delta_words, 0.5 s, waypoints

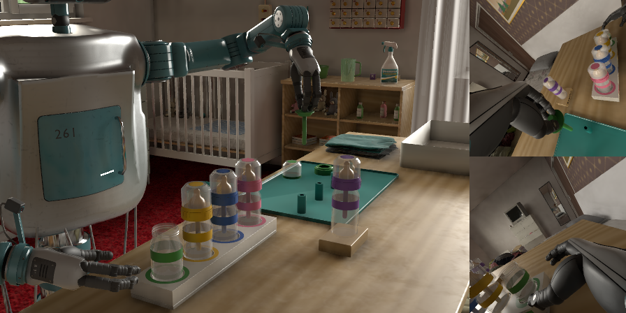R -197 407 854, 75 26 61, 63 0 -77, 73, tips 15 3 124, 21 91 126, 4 90 126. L 162 224 1325, 0 100 1, -37 0 93, 10, tips 16 -33 124, 21 -58 125, 4 -57 125. Base. Camera 1291, 0 25 97, 100 1 0

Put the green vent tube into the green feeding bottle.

R right 0 open 1t500500500i500500500m500500500 L left 71 up 18 near 101 tipaway 0 close 10t500491497i500505498m501503498
